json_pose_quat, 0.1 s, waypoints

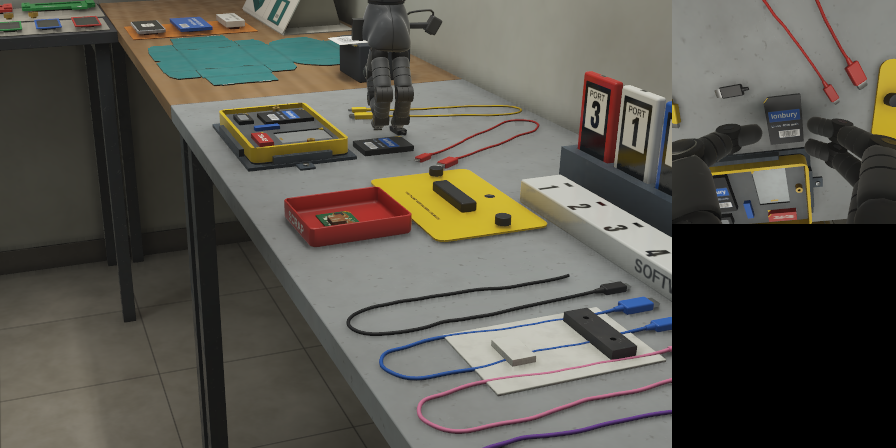R 625 -658 897, -1 1 -100, -82 -57 1, 53, tips 0 -38 162, 15 37 164, -15 37 164. Base. Camera -637 -1195 1278, 83 41 -37, 44 -90 -1
{"arm": {"position": [0.625, -0.658, 0.897], "rotation": [0.001, -0.885, 0.466, 0.009], "gripper": 0.053, "thumb": [0.000, -0.038, 0.162], "index": [0.015, 0.037, 0.164], "middle": [-0.015, 0.037, 0.164]}, "base": [0.000, 0.000, 0.000]}

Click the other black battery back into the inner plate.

{"arm": {"position": [0.625, -0.659, 0.879], "rotation": [0.002, -0.924, 0.383, 0.004], "middle": [-0.015, 0.038, 0.163]}}
